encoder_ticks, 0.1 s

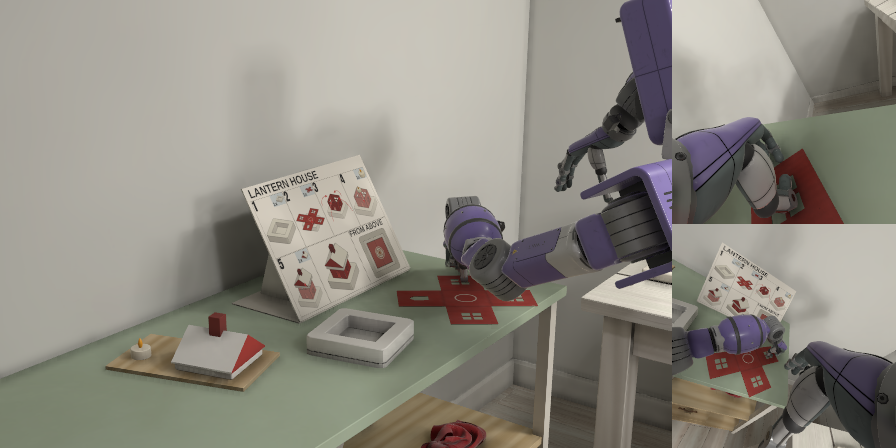R joints 155 28 -78 135 -86 100 -74, 354 -20 273, 0 0 -100, 100 0 0, 96, tips 15 -12 123, 21 106 124, 4 106 125, -13 107 122. L joints 91 6 -46 58 44 -64 -4, 682 -17 -5, 0 -1 -100, -79 61 -1, 11, tips 17 -28 106, 18 -64 107, 6 -44 70, -10 -41 62. Torso joints 335. Base. Camera -776 1447 725, 77 -58 -28, -60 -80 -1
3806,2368,1165,3580,1067,3189,1211,96,15,-12,123,21,106,124,4,106,125,-13,107,122,3087,2115,1530,2706,2549,1318,2000,11,17,-28,106,18,-64,107,6,-44,70,-10,-41,62,335,0,0,2048

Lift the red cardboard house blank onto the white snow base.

3805,2369,1165,3579,1066,3189,1209,96,15,-12,123,21,106,124,4,106,125,-13,107,122,3086,2112,1529,2698,2549,1321,1997,0,18,-39,101,20,-52,102,6,-44,67,-10,-41,59,335,0,0,2048
